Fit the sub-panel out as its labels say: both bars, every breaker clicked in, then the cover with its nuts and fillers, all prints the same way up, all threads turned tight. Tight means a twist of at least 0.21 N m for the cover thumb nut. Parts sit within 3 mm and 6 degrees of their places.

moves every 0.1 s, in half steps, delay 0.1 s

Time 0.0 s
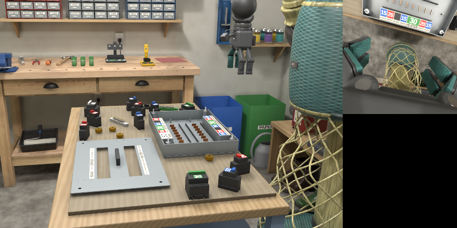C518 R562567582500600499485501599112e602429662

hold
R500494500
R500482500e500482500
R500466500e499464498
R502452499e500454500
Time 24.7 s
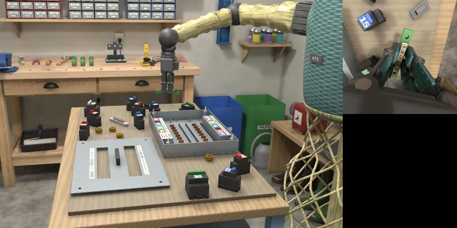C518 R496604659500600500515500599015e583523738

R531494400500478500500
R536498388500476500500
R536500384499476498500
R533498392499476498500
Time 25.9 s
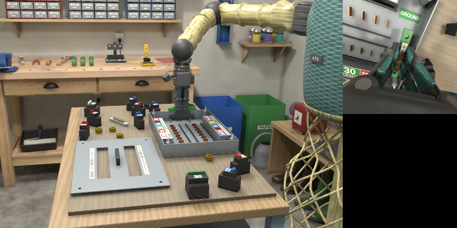C518 R510612614501600501481499598015e553523720

R500518500
R502506499
hold
hold
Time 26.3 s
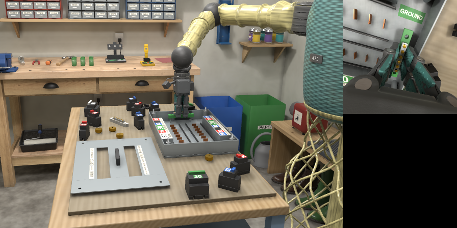C518 R510618614500600500481500598015e552524719

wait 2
R498500501
R497502499
R499508498
R500510500
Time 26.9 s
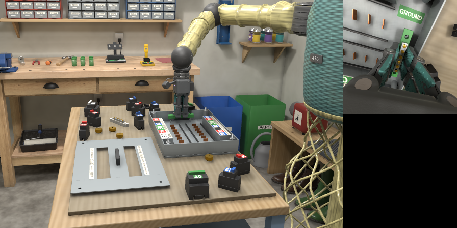C518 R509618614500600500481500598015e552524719

R500510500
R501510497
R501512497
R500512500
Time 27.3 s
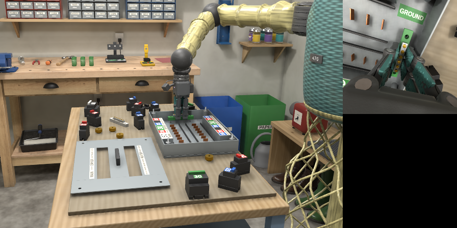C518 R509620614500600500481500598015e551524719

R500510500
R501508497e500510500
R502508499
R502506499
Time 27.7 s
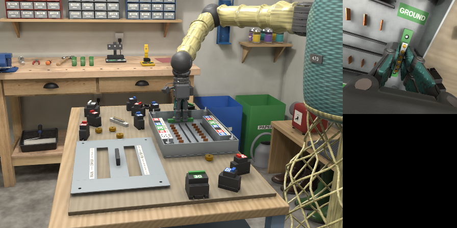C518 R509623614500600500481500598015e551526718

R500502500
hold
hold
R499502498500500500511
hold
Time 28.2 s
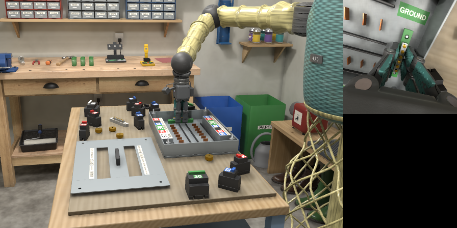C518 R509624614500600500481500598015e551526718

hold
hold
R501498502
R501492502
R501482502
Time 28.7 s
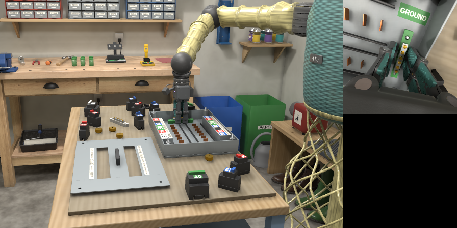C518 R509624613500600500481500598026e551526718

R501460502
R498440501500500500506
R493428498500504500500
R478428497502510499500
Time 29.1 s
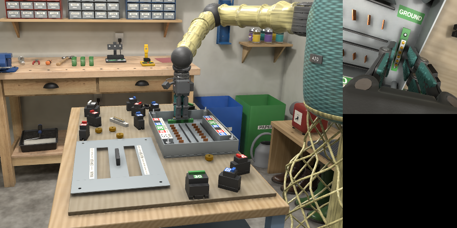C518 R509616614500600500481500598029e553524720

R454446497502518499500
R429466497500528500500e480494484
R406486498500540500500e467500471
R389496498500548500500e457498462
